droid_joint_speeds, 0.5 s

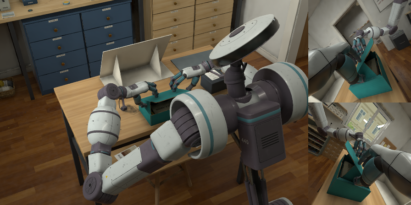R joints 49 40 -24 116 96 -62 -45, 602 -56 982, 11 53 -84, 11 84 54, 54, tips 22 20 153, 30 94 155, 6 95 154. L joints 45 42 -16 115 101 -66 -51, 603 118 981, 12 -53 -84, -11 84 -54, 54, tips 21 -20 153, 29 -94 155, 6 -95 154. Torso joints 463. Base. Camera -710 718 2101, 71 -34 -62, -45 -89 -2

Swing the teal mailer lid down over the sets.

[0.02, 0.00, -0.02, 0.01, 0.00, -0.04, -0.05, 0.67, -0.001, 0.002, 0.000, 0.000, 0.000, 0.000, 0.000, 0.000, 0.000, 0.02, 0.01, -0.02, 0.01, -0.01, -0.04, -0.03, 0.67, 0.000, 0.000, 0.000, 0.000, 0.002, -0.001, 0.000, 0.000, 0.000, 0.000, 0.000, 0.000, 0.000]
